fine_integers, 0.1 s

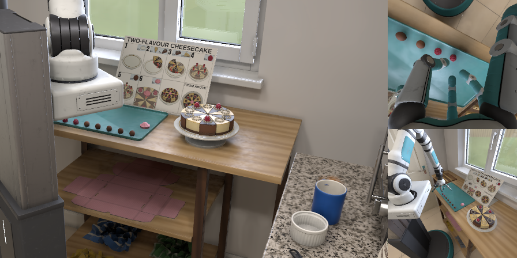R 209 414 79, 0 0 -100, -7 100 0, 32, tips 0 -24 147, 112 -36 130, 14 19 146, -14 19 147, -113 -37 129. Base. Camera -438 -1146 727, 58 71 -41, 79 -61 6
20947,41406,7864,1129,-31357,-9,3169,0,-2376,14673,11166,-3621,13033,1430,1913,14637,-1447,1902,14659,-11313,-3651,12888,0,0,0

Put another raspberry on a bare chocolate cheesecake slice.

20780,41363,6696,1135,-31360,-10,3239,0,-2382,14672,11382,-3684,12814,1428,2004,14666,-1459,1908,14657,-11346,-3709,12854,-25,3,1
